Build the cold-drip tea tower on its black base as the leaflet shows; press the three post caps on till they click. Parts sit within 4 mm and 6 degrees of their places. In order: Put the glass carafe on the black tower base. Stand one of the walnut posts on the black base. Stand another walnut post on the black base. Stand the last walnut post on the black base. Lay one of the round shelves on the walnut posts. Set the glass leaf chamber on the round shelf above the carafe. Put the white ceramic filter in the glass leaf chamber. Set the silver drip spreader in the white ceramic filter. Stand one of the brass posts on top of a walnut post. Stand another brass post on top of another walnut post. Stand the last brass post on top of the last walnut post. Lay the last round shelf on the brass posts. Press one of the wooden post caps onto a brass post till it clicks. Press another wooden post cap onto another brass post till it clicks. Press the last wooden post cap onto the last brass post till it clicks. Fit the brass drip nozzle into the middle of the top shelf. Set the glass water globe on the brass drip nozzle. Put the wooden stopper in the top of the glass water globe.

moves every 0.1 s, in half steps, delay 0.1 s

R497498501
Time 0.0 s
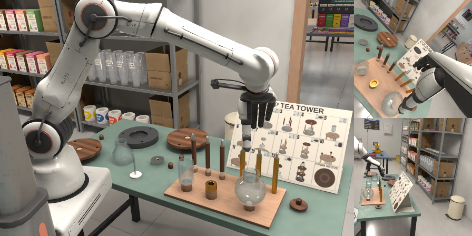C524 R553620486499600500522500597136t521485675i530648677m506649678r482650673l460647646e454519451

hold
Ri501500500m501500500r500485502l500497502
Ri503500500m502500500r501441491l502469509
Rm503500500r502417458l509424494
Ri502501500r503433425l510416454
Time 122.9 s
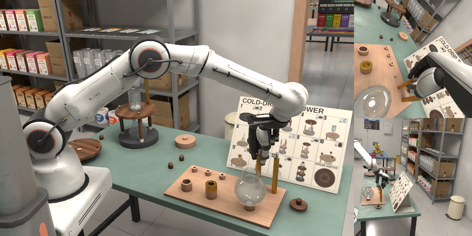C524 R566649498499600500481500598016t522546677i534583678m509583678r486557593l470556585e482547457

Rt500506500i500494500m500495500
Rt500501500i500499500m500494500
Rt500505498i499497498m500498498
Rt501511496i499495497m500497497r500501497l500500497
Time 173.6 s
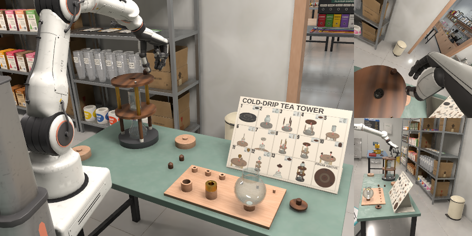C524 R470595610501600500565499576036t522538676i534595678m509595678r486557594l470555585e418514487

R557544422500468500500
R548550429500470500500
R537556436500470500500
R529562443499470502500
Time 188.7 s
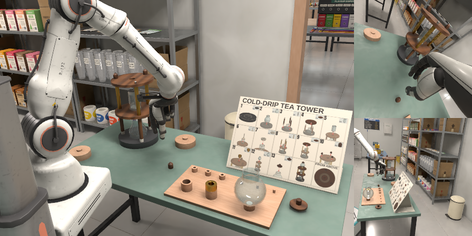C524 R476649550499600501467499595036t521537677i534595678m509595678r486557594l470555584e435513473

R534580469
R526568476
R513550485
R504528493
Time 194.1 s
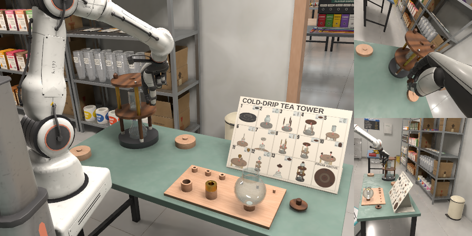C524 R467614569500600500467500594010t521552676i534584678m508582677r486561579l469559572e422509468

R466412547502502501500
R458424557
R449442565
R447466568500500500500
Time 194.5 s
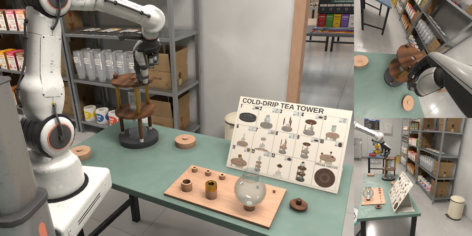C524 R459596580500600500468500595010t521552676i534584678m508582677r486561579l469559572e419508467

R453486561
R466502543
R480508523
R493506508
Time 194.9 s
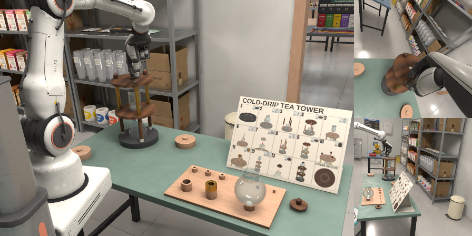C524 R450594592500600499468501595010t521552676i534584678m508582677r486561579l469559572e419509473

hold
hold
hold
R499500495503500502500
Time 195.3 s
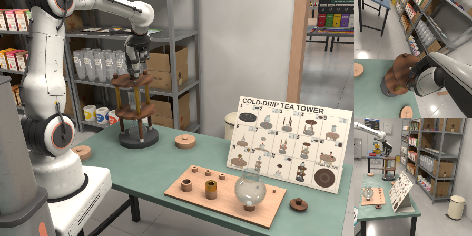C524 R450595593500600500468500595010t521552676i534584678m508582677r486561579l469559572e419510473

R500504493t503517494i497488496
R500512493
R499516497
R501518498
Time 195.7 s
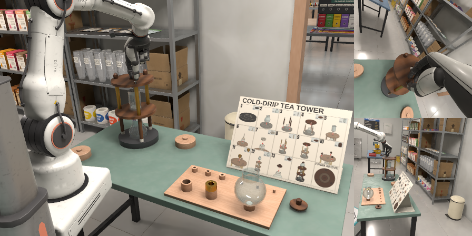C524 R449597592499600501468499595010t521551676i534584678m508582677r486561579l469559572e419509473

R501518498
hold
R499502497
hold
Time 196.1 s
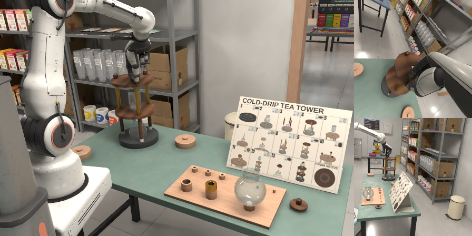C524 R450600592499600501468499595010t521551676i534584678m508582677r486561579l469559572e419510474

hold
R501504498t503521493i497486495m500492497
R501510498t504531488i497481493m500488494
R501514498t504532487i497480492m500487494
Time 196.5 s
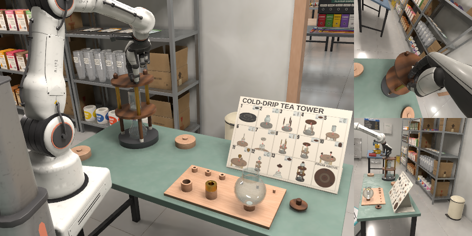C524 R450600592499600501468499595010t521552676i533584678m508582677r486561579l469559572e419510473

R499518497
R499522497t504532487
R499526497
R499530497t504534486i496484494m499487494
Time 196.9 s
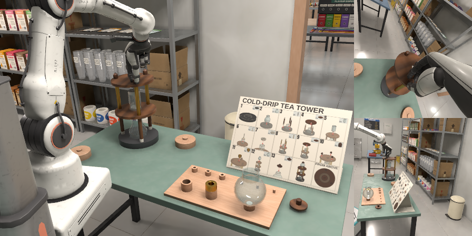C524 R450601592499600502468498595009t521552676i535582678m509581676r486561579l469559572e419510474

R499534497
hold
R500532496497500501500
R500524496
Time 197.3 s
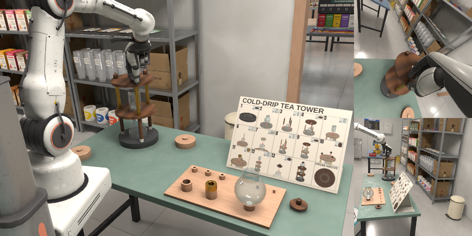C524 R450601592499600503468497595008t521553676i535583678m508582676r486561579l469559572e419510474

R499514497
R498506499
R499500497
R501498498
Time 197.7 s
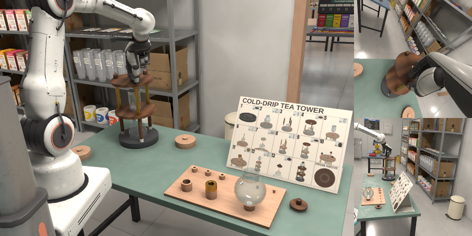C524 R450600592499600502468498595008t521553676i535583678m508582677r486561579l469559572e419510473

hold
hold
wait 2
Rt503525491i496487496m500490496
Rt501509498i499496499m500496499
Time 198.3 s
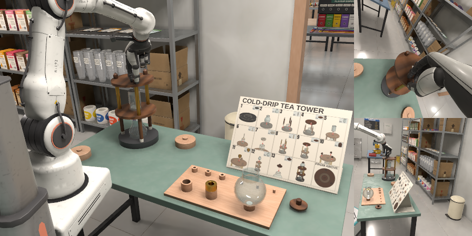C524 R450600592499600501468498595008t521553676i535583678m508582677r486561579l469559572e419510474

Rt500499500i501500500m500501500
R499500497t500499500i500501500
Rt500499499i500502499m500502499
Rt500498500i499502500m500502500
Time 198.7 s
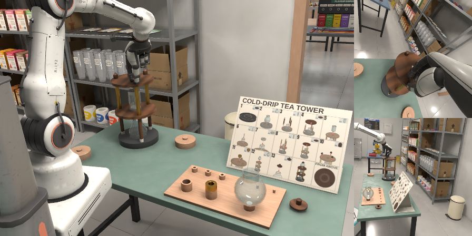C524 R450600592499600501468499595013t521550676i536586678m508583677r486561579l469559572e419510473

Rt500494500i500505500m500506501r500499502l500499502
Rt500489500i499510500m500512501
Ri499507499m501509500r500497508l501497507
Rt501495500i499503500m501504500r500498506l501498505
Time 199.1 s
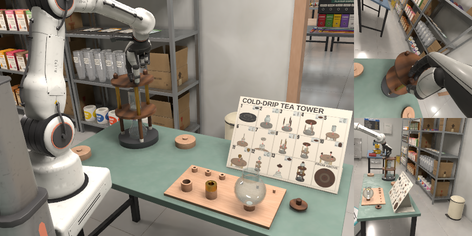C524 R450601592499600501468499595030t521542676i535594678m508593678r486560582l469558574e419510473

hold
Rr500500503l501500502
Rl501500502
Rr500500503l500500502
Rr500500503l500500502
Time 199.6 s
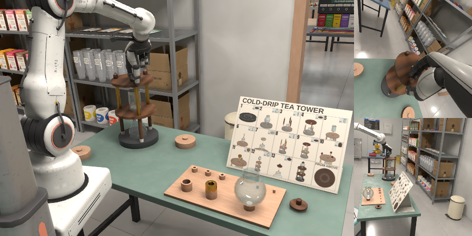C524 R450600592499600501468499595034t521539676i534594678m509595678r486558589l470556580e419510473

R499494497t500496501i500503500m500503501r500500503l500500502
R499478497t500490501i500509500m500509501r500500503l501500503
R501460498t500490500i500510500m500510500r500499502
R504452493t500493500
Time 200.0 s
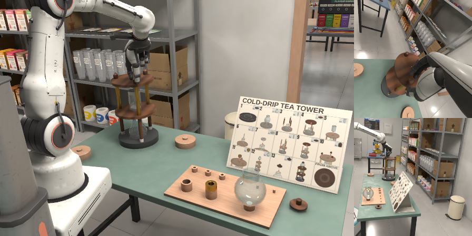C524 R450598592499600501468498595047t521532677i534601678m509601678r486558593l470556584e419509473

R510456483
R526470459
R544488435
R556506419
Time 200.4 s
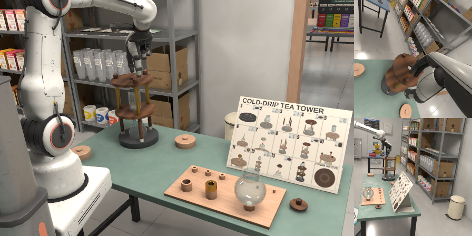C524 R454590586499600502468498595056t521528677i534605678m509605678r486557594l470556584e418508469

R560516412
R562526409
R562532409
R561538410
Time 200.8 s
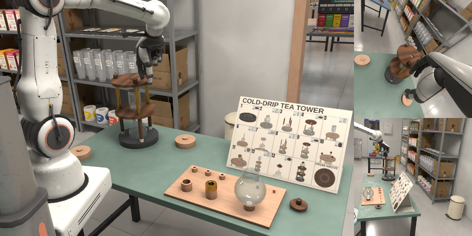C524 R467594568499600503468497595056t521528677i534605678m509605678r486557594l470556584e416507462

R560542412496502500500
R559546414
R557550417497502498500
R556560419497504498500
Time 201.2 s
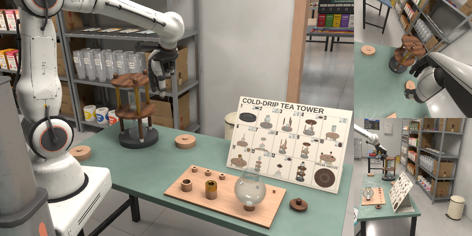C524 R480603549499600502469498595056t521528677i534605678m509605678r486557594l470556584e417507459

R554564423497506498500
R552568426496506500500
R549572427497506501500
R549572427498506499500
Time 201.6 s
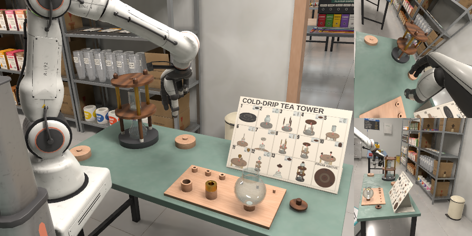C524 R491617533499600501473498596056t521528677i534605678m509605678r486557594l470556584e422508459

R549570427497506498500
R551568428497504498500
R551568428498504499500
R549566427499504497500
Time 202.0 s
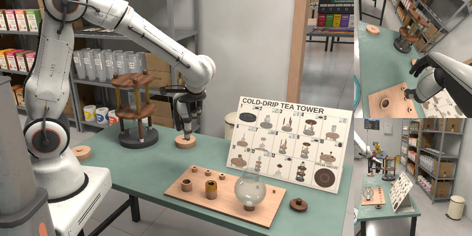C524 R502632517499600501477499597056t521528677i534605678m509605678r486557594l470556584e433510460

R550566425498504496500
R552564426497504498500
R551564428
R547562430498502499500
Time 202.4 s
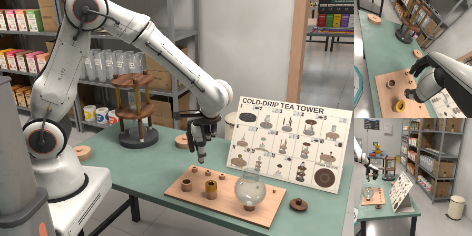C524 R514647501499600501480499598056t521528677i534605678m509605678r486557594l470556584e447515458

R541558436
R530546452499502497500
R518532473
R509514489
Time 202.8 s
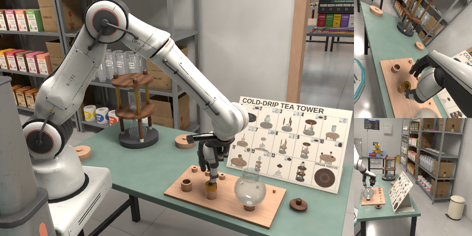C524 R522658489499600502481498598056t521528677i534605678m509605678r486557594l470556584e459523453

R502502497497500498500
hold
hold
hold
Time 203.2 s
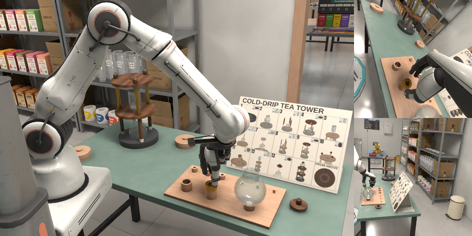C524 R523660488500600500481500598056t521528677i534605678m509605678r486557594l470556584e461524453

hold
hold
R498498503
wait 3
R498516499t500508500i500494500m500495500
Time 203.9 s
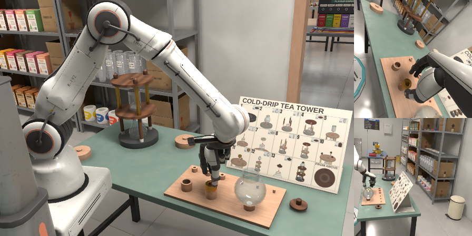C524 R523659488500600500481500598056t521528677i534605678m509605678r486557594l470556584e460524453

R497532501
R497538501t500507500i500494500m500495500
R498534499t500505500i500494500m500495500
R498518499t500504500i500494500m500495500
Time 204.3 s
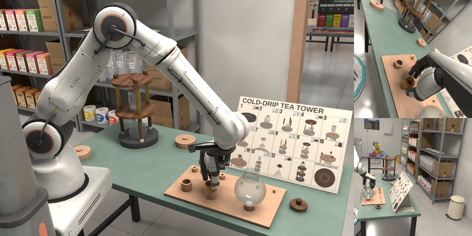C524 R523666488499600500481500598041t521536677i534598678m509600678r486557594l470556584e464526453

Rt500505500i500494500m500495500
R497498501t500500499i500494500m500495500
Ri499499500m500495500
Rt500499500m500495500
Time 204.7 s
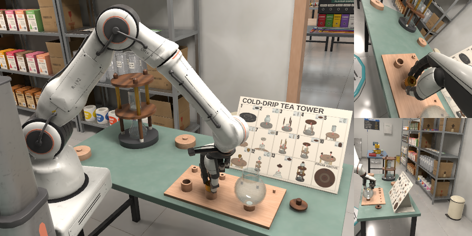C524 R523668488499600500481500598033t521538677i534592679m509593678r486557594l470556584e465527453

Rt500506499i499497499m500499499
Rt501514497i499493498m500498498r500501496l500500497
Rt501513497r500500496l501500496
Rt501513497i499493498m499496498r500500496l501501496
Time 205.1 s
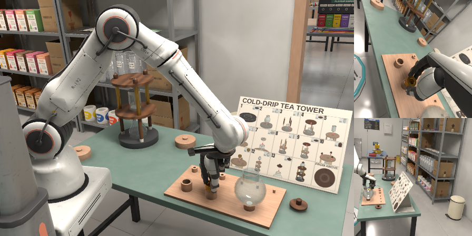C524 R523668488500600500481500598031t521539676i533591678m509592677r486557591l470556582e465527453

Rt502513497i499492498m499495498r500500496l501501496
R500494500t502514497r500500496
R500478500m500495498r500501496l500501497
R497458501t502514497r500501496l500501497
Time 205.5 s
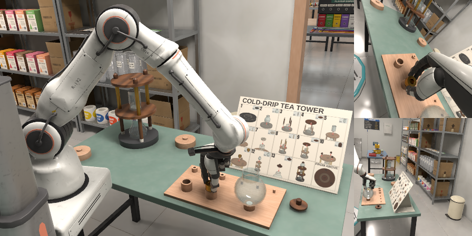C524 R523667488500600500481500598031t521540676i534591678m508592677r486557586l470557578e465527453

R496450502t502515497i499491498r499501496l500501497
R494448506t502516496m500494498r499501496l500501497
R486450524500502500500t502517496i499489497m500493498l500501497
R474450545t502518495r500502498l500501498
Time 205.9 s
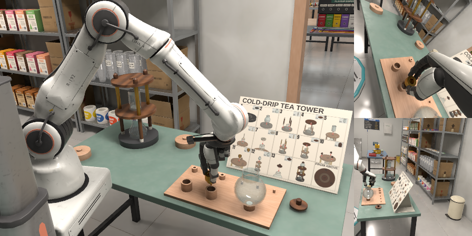C524 R522657489500600500482500598030t521540676i534591678m509592677r486558581l469559574e459523453

R463448564500502500500i498489497
R457442574500504500500r500502499
R453440581
R452440583502504501500
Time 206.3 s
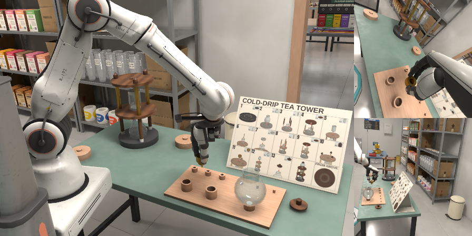C524 R514645504500600500484500599030t521540676i534591678m509592677r486560580l469559572e448516457

R452440583502504501500
R452440583502504501500
R452440583502504501500
R452442583502504501500
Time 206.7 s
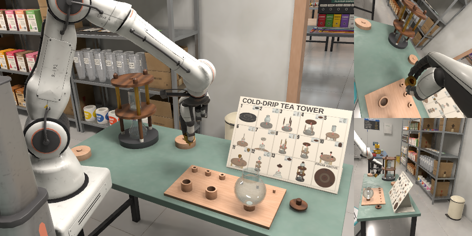C524 R504633522500600499487501599030t521540676i534591678m509592678r486560580l469559572e435511460

R452442583502504501500
R454442584504504500500
R452440583504504500500
R453440581502506501500
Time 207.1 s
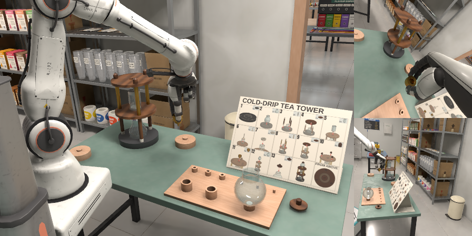C524 R494621540500600500490501600030t521540676i534591678m509592678r486560580l469559572e425508461

R455438582502506501500
R456438581503506499500
R454438580503506499500
R454438580503506499500
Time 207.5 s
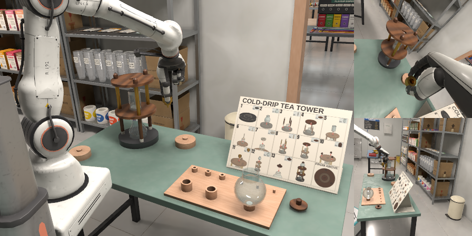C524 R484608558500600499495501600030t521540676i534591678m509592678r486560580l469559572e419507461

R453436581502508501500
R454438580502508501500
R451442580504508500500
R446448582504508500500
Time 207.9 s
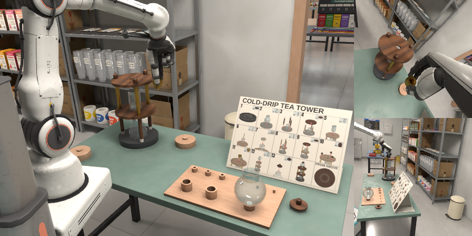C524 R474595576500600499500501600030t521540676i534591678m509592678r486560580l469559572e417507464

R439458582502508501500
R434468582502508501500
R431482580503506499500
R426492580503504499500
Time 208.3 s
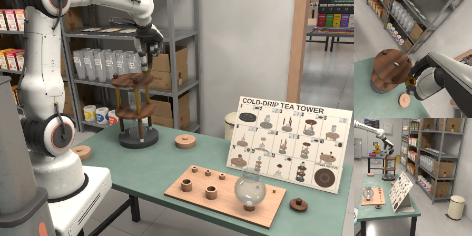C524 R460587594500600499507501600030t521540676i534591678m509592678r486560580l469559572e417508469

R427504574503504499500
R433510563
R451516545503502502500
R471516527
